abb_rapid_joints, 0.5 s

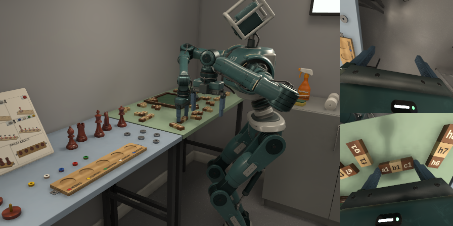R joints 98 16 -115 109 -90 66 -64, 364 -24 824, 0 -1 -100, 41 91 -1, 88. L joints 117 102 -91 125 -80 113 -95, 266 439 1013, 0 1 -100, -86 50 0, 110. Torso joints 345. Base. Camera 353 1590 1373, 5 -95 -31, -100 -6 2
T_ROB_R: MoveAbsJ [98.1,15.9,-115.2,109.3,-90.3,66.3,-64.1], vmax, fine, tool0;
T_ROB_R: g_MoveTo 88.2;
T_ROB_L: MoveAbsJ [116.6,102.2,-91.4,125.3,-80.2,113.4,-95.1], vmax, fine, tool0;
T_ROB_L: g_MoveTo 110.0;
Set_torso [345.4];
Set_base [0.0,0.0,0.0];

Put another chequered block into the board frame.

T_ROB_R: MoveAbsJ [103.0,23.4,-113.9,114.5,-86.5,68.3,-46.2], vmax, fine, tool0;
T_ROB_R: g_MoveTo 77.4;
T_ROB_L: MoveAbsJ [116.6,102.2,-91.4,125.3,-80.2,113.3,-95.1], vmax, fine, tool0;
Set_base [-0.1,0.0,0.0];
